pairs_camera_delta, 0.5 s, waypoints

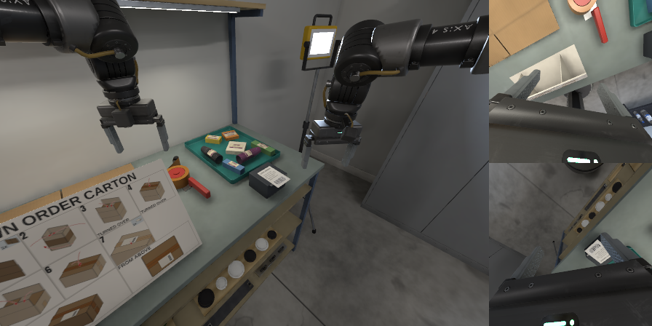R 229 -2 534, 0 81 59, -100 5 -7, 110. L -273 -44 503, 0 81 59, 100 -5 7, 110. Base. Head -5 36. Camera 1425, 0 -80 -59

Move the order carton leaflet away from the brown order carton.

R: position x=+1 y=+1 z=-2 rotation rx=+0.1 ry=+0.0 rz=+0.1 | L: position x=+0 y=+0 z=-2 rotation rx=+0.1 ry=+0.0 rz=+0.0 | base forward=+42 left=+5 turn_left=+13.5
